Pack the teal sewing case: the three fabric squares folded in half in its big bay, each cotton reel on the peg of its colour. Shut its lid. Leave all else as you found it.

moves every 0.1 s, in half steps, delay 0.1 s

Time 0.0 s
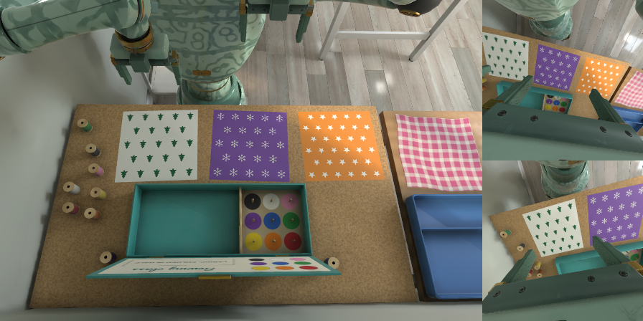C569 R453647358500600501600500502110e382607351 L521622369500600500600500503110e588594375

hold
E510503
E535511
E568521
E597530
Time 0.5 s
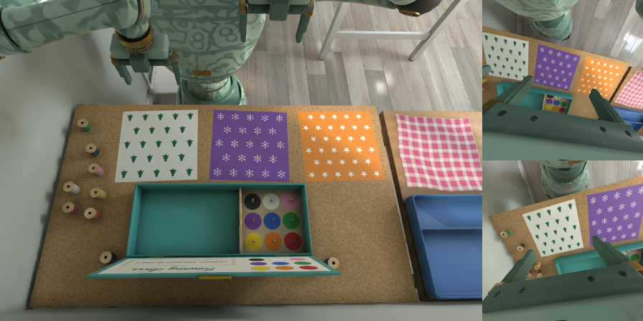C569 R453647358500600501600500502110e382607351 L521622369500600500600500503110e588594375

E613535
E610534
E588527
E554517
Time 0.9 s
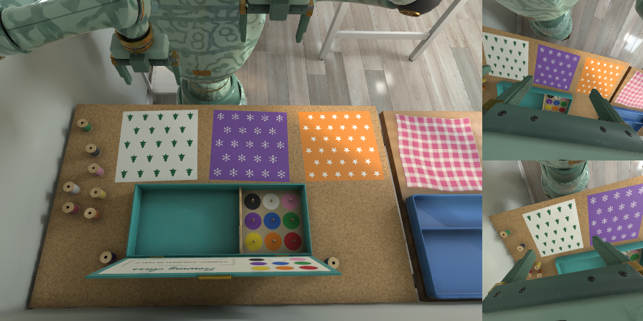C569 R453647358500600501600500502110e382607351 L521622369500600500600500503110e588594375

hold
hold
hold
hold
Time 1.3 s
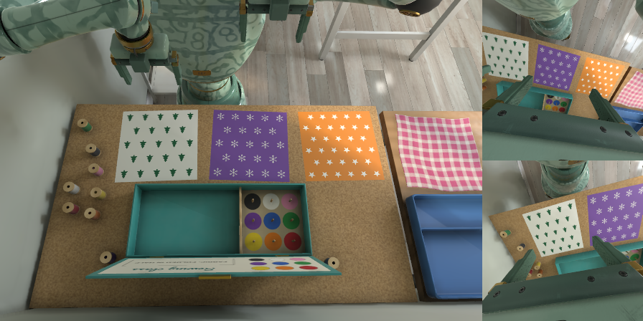C569 R453647358500600501600500502110e382607351 L521622369500600500600500503110e588594375

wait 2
E497500
E481502
E453506
E419511
E389516
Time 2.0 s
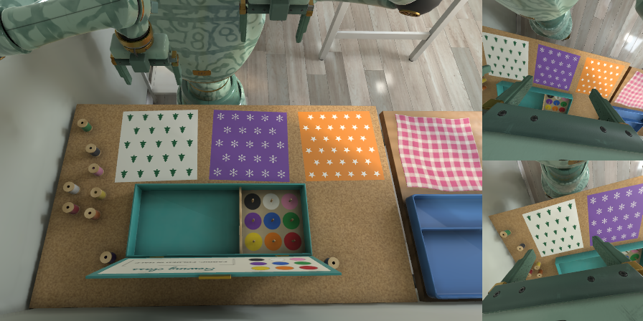C569 R453647358500600501600500502110e382607351 L521622369500600500600500503110e588594375

E367519
E359520
E364520
E383517
